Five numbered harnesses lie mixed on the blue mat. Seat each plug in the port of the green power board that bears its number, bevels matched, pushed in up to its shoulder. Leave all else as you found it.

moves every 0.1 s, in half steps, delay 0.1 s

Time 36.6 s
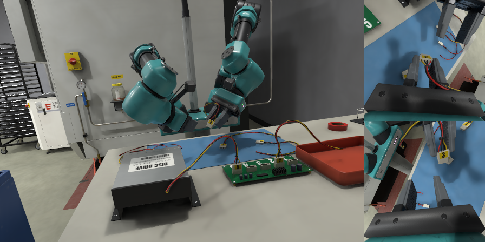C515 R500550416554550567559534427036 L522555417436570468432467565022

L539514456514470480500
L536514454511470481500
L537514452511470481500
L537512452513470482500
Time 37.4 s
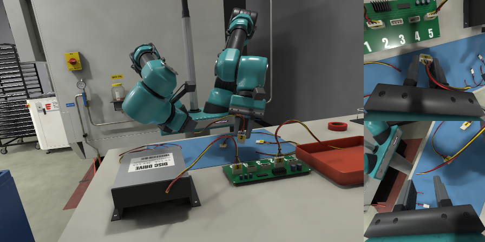C515 R500550416554550567559534427036 L539560396473589464404481522022

L529518450513470482500
L522518453513470482500
L518518457513472482500
L510516467509480484500
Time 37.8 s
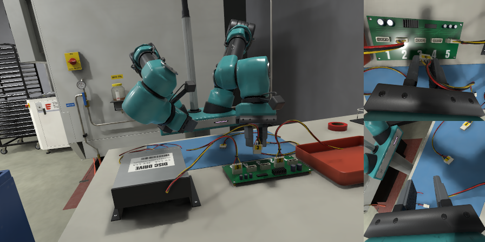C515 R500550416554550567559534427036 L545564386493595470400492499022

L504512477505488491500
L501506487502494497500
L500504496
hold
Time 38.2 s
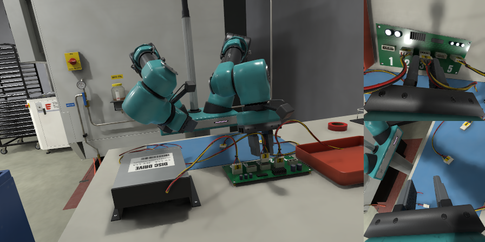C515 R500550416554550567559534427036 L547567380503597474401500488022

hold
hold
L500504500
L500506500500498500500
L500506500
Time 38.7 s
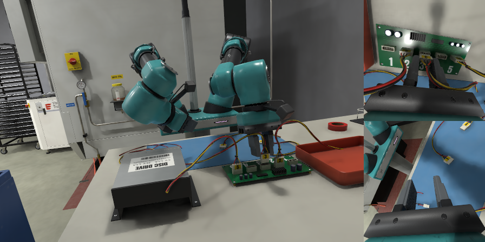C515 R500550416554550567559534427036 L547567380503597474401500488022

L500504500
L500504500
L500504500
L501504498
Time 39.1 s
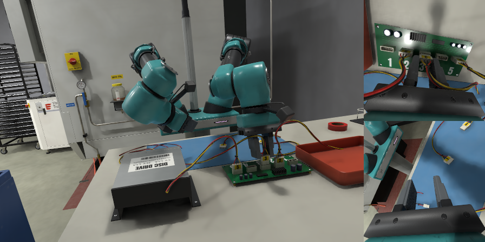C515 R500550416554550567559534427036 L547568380503597474401500487022

L501504498
L501506498
L500506500
L500506500
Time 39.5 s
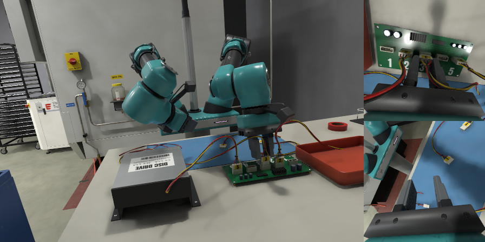C515 R500550416554550567559534427036 L547569380503597474401500487022

hold
hold
L500514500
L500522500
L500528500
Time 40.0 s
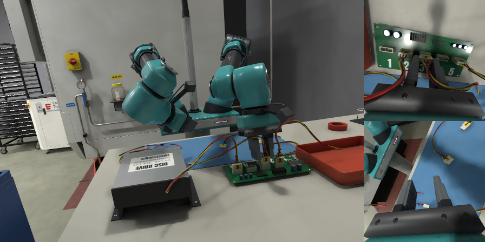C515 R500550416554550567559534427036 L547569380503596474401500487022

L501532503
L501534503
L501536503
L501532503
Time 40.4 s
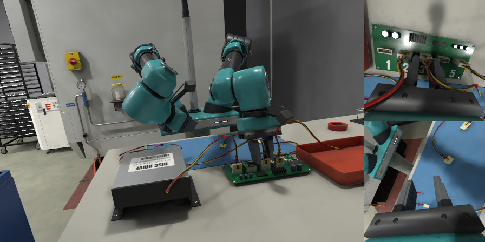C515 R500550416554550567559534427036 L547571380503596472401500487022

hold
L501524503
L501518503
L499506502
L500496500
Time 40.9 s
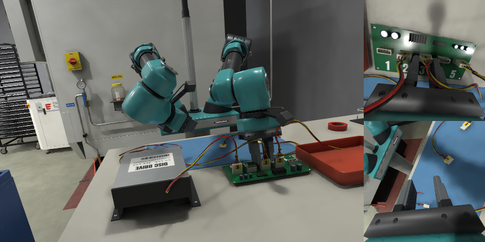C515 R500550416554550567559534427036 L547571380503596472401500487022

L500494500
L500494500500500500510
L500496500498500499505
L499500502
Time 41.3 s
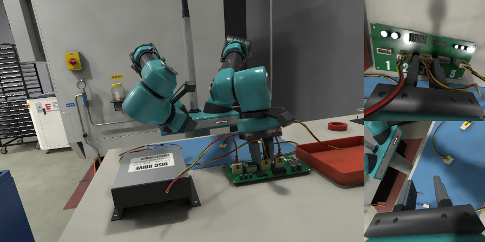C515 R500550416554550567559534427036 L547571380503597474401500487025

hold
hold
hold
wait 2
R503502499491498504500 L500496504
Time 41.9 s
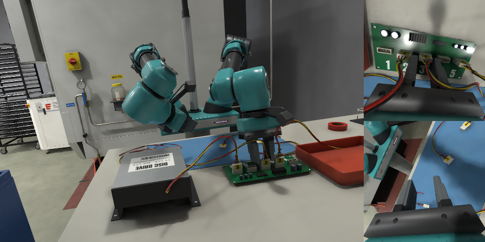C515 R500550416554550567559534427036 L547571380503596474401500487027

R508504498481494510500 L499488511
R514506499474490513500 L498478520
R518510501470488515500 L500472525500500500509
R517508503469488519500 L507462525
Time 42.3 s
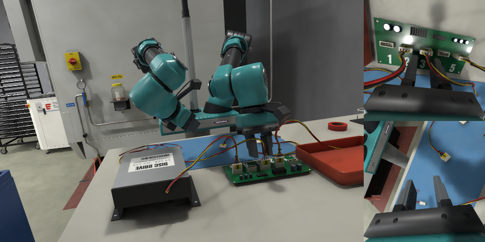C515 R502552416547564562561527426036 L546568383504596473401500487027

R517506503467486518500 L518458524
R518508501467486518500 L542458540
R520508502467488518500 L560464560
R520506502467488518500 L572470571
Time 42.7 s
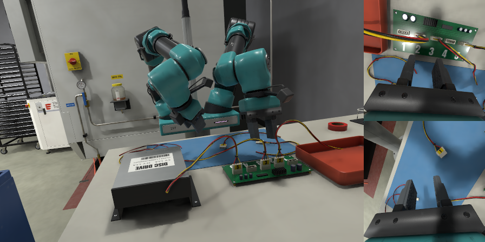C515 R506553416531582548565518426036 L553559391504596473401500487036

R517508503467488518500 L572476571
R519508504467488518500 L572480571
R519506504467486518500 L572482571
R520508502468486516500 L570484570
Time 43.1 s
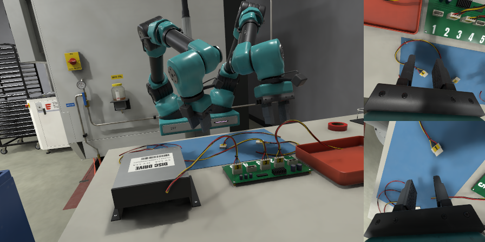C515 R510555417516595527570508430036 L568554407503596473401500487036

R520508502468488516500 L574484572
R519508504468488516500 L572484571
R518508505467488518500 L572486571
R518508505469488519500 L572486571
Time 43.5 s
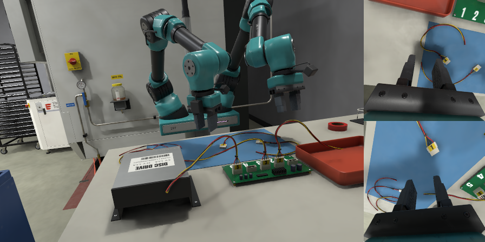C515 R514557417502600504577501436036 L584550423503596473401500487036

R519508504469488517500 L570486570
R519508504468488516500 L566488565
R516508504467488518500 L558490556
R519510506467488518500 L544492544
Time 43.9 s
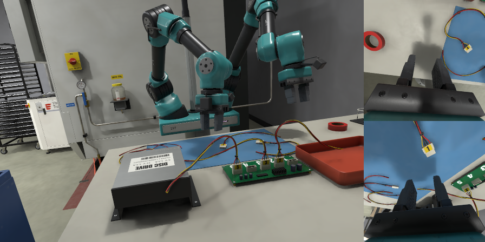C515 R518558418489597479582497443036 L599547438503596473401500487036

R518512505468488516500 L528496528
R515512506468486516500 L514498515
R518512505468486516500
R518514505468486516500
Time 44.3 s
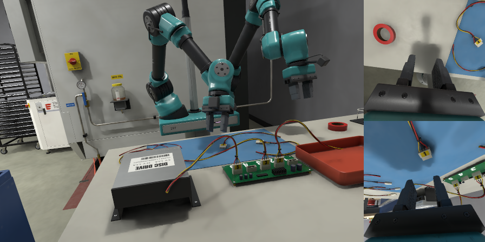C515 R522561420480587455588496453036 L604547444503596473401500487036

R516514504468488516500
R511516504467488518500
R510518503468486516500
R507518504468486516500
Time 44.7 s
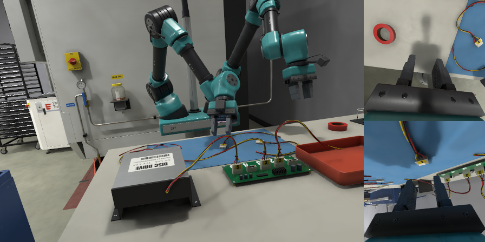C515 R525564421475570433593497462036 L604547444504596474401500487036

R507514504468486516500
R505510503475490511500
R502508501485494505500
R500506500494498503500
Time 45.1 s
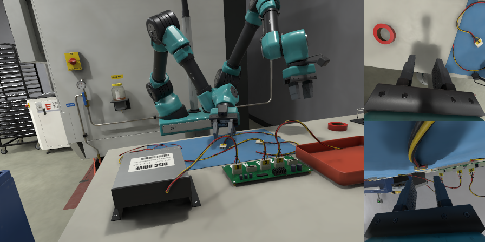C515 R526567422475553419596499471036 L604547444504596474401500487036

hold
hold
hold
R498506499500500500493
R499512497
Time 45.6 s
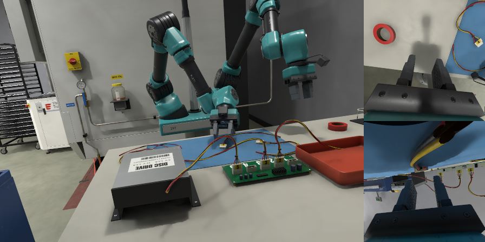C515 R526568422475551418596500471036 L604547444503596474401500487036

R501516498
R500516500
R500514500
R500510500
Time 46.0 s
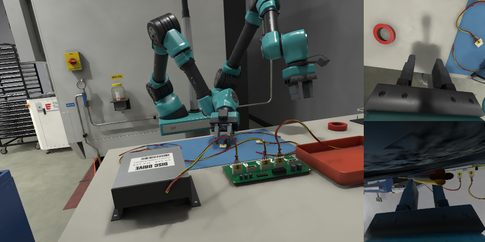C515 R526571422475551418596500471029 L604547444504596474401500487036

R500506500
R500504500
hold
R500502500502500501470
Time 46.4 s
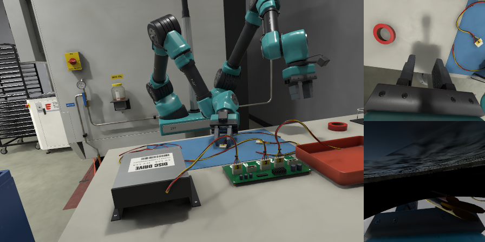C515 R526572421475551418596500471029 L604547444503596474401500487036

hold
R500502500
hold
hold
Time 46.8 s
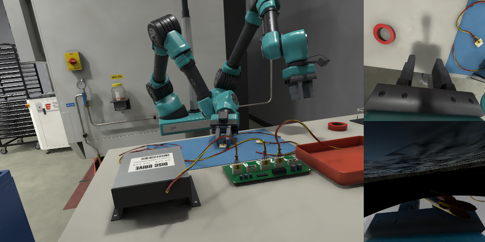C515 R526572421475552418596500471022 L604547444503596474401500487036

hold
R500494500
R500486500499502497500
R500478500500508493500
R498472499498514487500
R499470497498520480500
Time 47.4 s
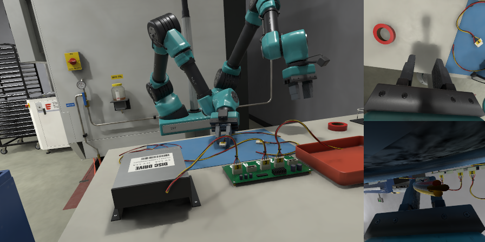C515 R526570421474552419595498468022 L604547444503596474401500487036

R499472495498524476500
R504474493499526474500
R508476491499526474500
R510480487498526476500
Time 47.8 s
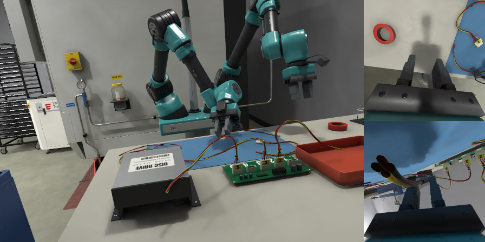C515 R526563420470556423586481453022 L604547444504596474401500487036

R512484484496526475500
R514488483496526475500
R514490483497526473500
R514492483499526474500
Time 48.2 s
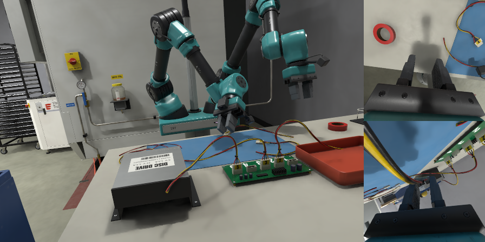C515 R529560417467561428570464438022 L604547444504596474401500487036

R515494481499526474500
R517496482497526473500
R517498482497526473500
R517498482498524476500
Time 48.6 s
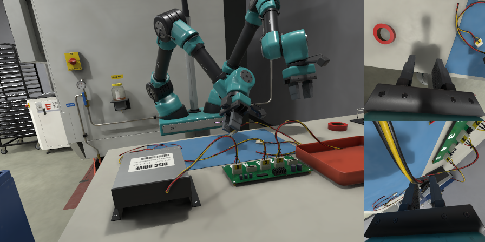C515 R533558413466567434544450426022 L604547444504596474401500487036

R518498480498526476500
R520500481497526473500
R519502483497526473500
R519500483497526473500
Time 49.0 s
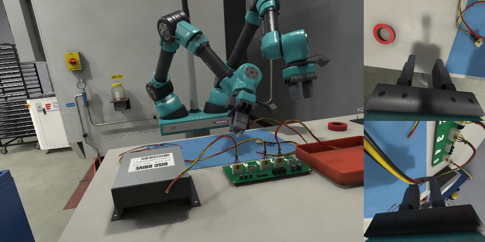C515 R536558409467572439521443421022 L604547444504596474401500487036

R520500481499524474500
R522502482499524474500
R522504482496526475500
R520504481496526475500
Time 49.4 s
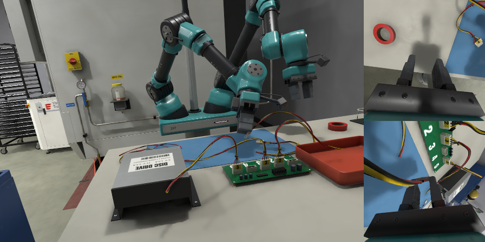C515 R541559405471578444493440420022 L604547444504596474401500487036

R520504481499526474500
R521504480499526474500
R523504481496526475500
R523506481497526473500
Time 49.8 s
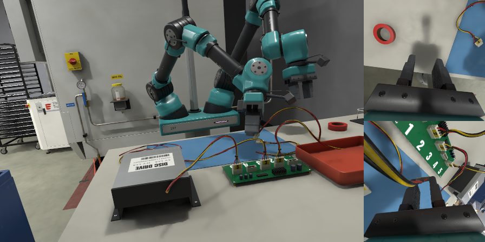C515 R545559401476582448466443425022 L604547444504596474401500487036

R523504481497526473500
R522504478497526473500
R524506479497526473500
R522506478499526474500
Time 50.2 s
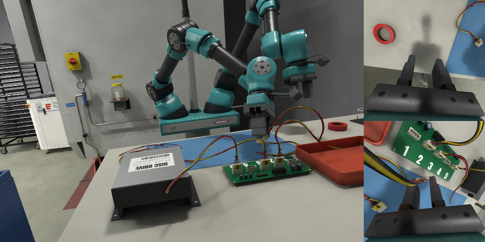C515 R550560396483585450441451436022 L604547444504596474401500487036

R522506478498524476500
R524508479496524475500
R524506479497526473500
R522508478497526473500
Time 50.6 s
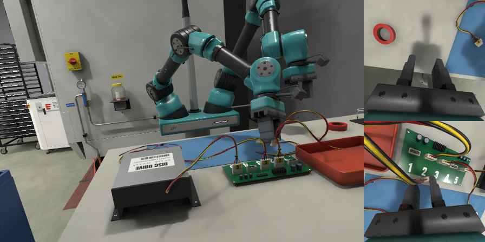C515 R555562392491587451421464450022 L604547444504596474401500487036

R520508477497526473500
R520508477497526473500
R520510477497526473500
R516512477499526474500
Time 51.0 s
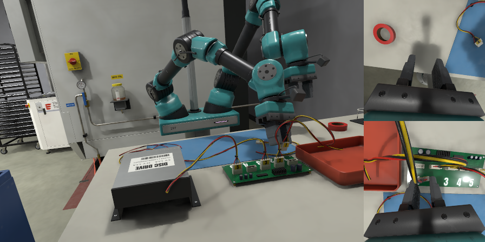C515 R560564387499587451407481468022 L604547444504596474401500487036

R512514479498524476500
R509508484497518482500
R504506489499510490500
R501504494500504496500
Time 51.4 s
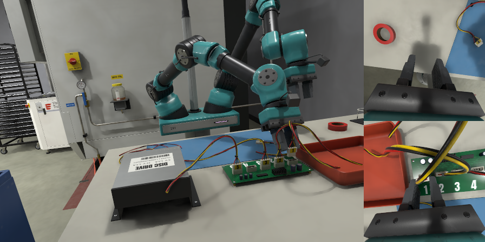C515 R563566382506586449401498485022 L604547444504596474401500487036

hold
hold
hold
hold
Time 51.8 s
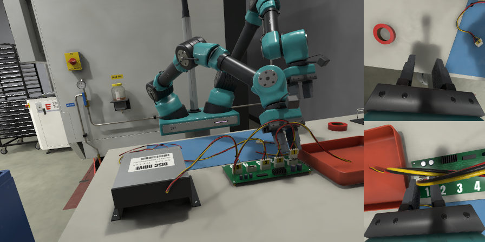C515 R563567382507586449401500487022 L604547444504596474401500487036

hold
R500502500
R497506501498500499500
R497508501
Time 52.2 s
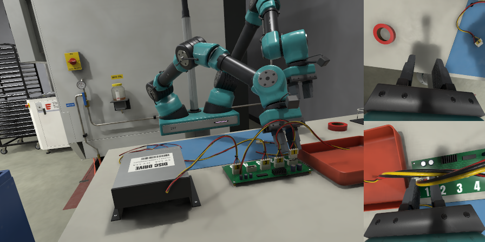C515 R563567382507586449401500487022 L604547444503596474401500487036

hold
R502504501
R500504500
R499504497
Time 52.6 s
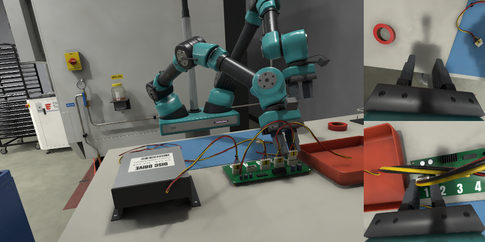C515 R563568382507585449401500487022 L604547444503596474401500487036

R500504496
R501504498
R501506498
hold
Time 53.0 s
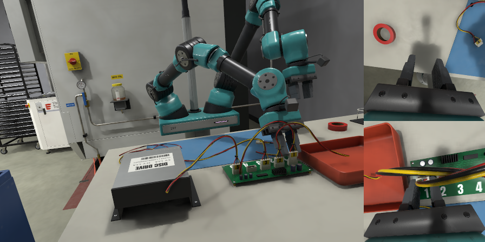C515 R563568382507585449401500487022 L604547444503596474401500487036

hold
R500504500
hold
hold
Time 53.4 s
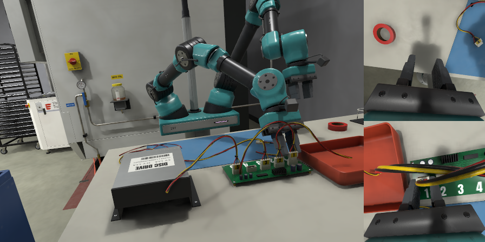C515 R563569382507585448401500487022 L604547444503596474401500487036

R500514500
R500522500
R500528500
R499532502
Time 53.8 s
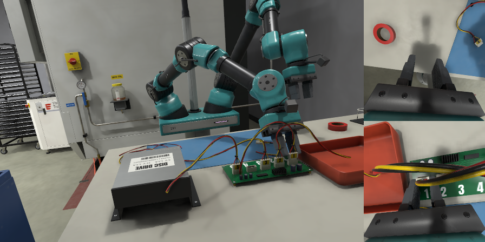C515 R563569382507585448401500487022 L604546444504596474401500487036

R499534502
R498536503
R499532502
hold
